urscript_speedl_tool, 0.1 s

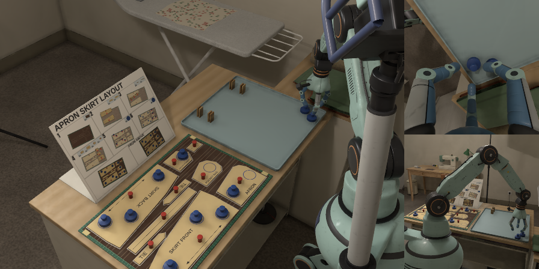R 445 1044 1336, 0 100 -1, 11 2 99, 50, tips 0 -33 147, 29 16 146, -28 17 147. Base. Camera 1126, 0 67 74, 100 0 0

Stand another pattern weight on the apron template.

speedl(in_tool([-0.010, 0.014, 0.030, 0.00, 0.00, 0.00]), a=5)
rq_move(164)
set_thumb([0.000, 0.000, 0.000])
set_index([0.000, 0.000, 0.000])
set_middle([0.000, 0.000, 0.000])
set_base([0.000, 0.000, 0.00])
